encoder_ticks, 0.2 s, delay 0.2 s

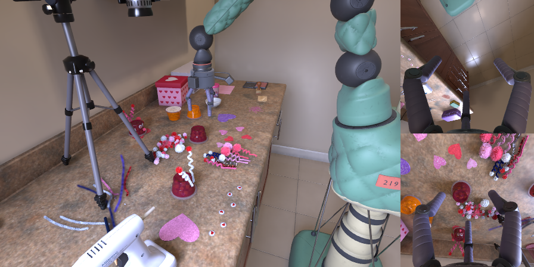R joints 75 -3 21 96 -7 47 -27, 138 -646 141, 0 1 -100, 71 71 0, 88. L joints -34 29 8 83 -17 72 41, 492 -63 291, 0 0 -100, 0 100 0, 102. Torso joints 295. Camera 877 -346 482, -80 -35 -48, -38 93 -4
2905,2020,2288,3138,1971,2577,1746,88,1661,2383,2144,2989,1850,2864,2518,102,295

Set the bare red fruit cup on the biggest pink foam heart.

2946,2109,2305,3079,1986,2523,1766,88,1661,2383,2144,2989,1850,2864,2518,102,295
